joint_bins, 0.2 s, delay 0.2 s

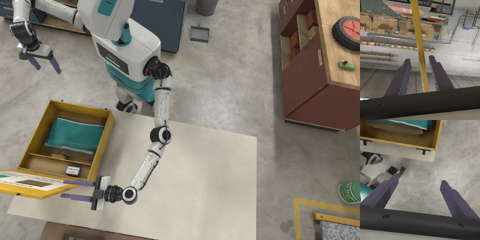R joints 127 58 -100 115 -63 101 -150, 367 -254 338, 0 0 -100, 47 -88 0, 96. L joints 68 40 -41 39 139 -69 113, 712 279 362, 52 -85 -1, 82 51 -27, 42. Torso joints 398. Base. Camera 586 634 1330, -39 -17 -90, -60 79 11

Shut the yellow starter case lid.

128 128 128 128 128 128 128 191 130 125 128 124 127 126 127 83 128 128 128 128
